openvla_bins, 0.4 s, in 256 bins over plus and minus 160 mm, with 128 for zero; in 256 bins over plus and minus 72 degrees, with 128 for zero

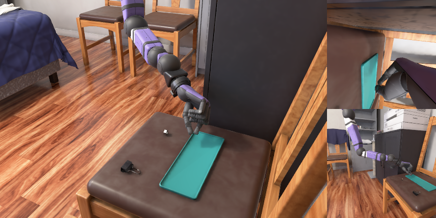R 90 64 798, -20 91 -37, 97 13 -20, 0, tips 16 40 123, 17 55 121, 6 37 87, -9 32 79, -18 32 70. Base. Camera 1002, 0 -85 -53

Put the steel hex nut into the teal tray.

95 119 151 128 140 136 22 128 121 128 127 134 129 128 128 128 128 128 128 128 128 128 128 128 128
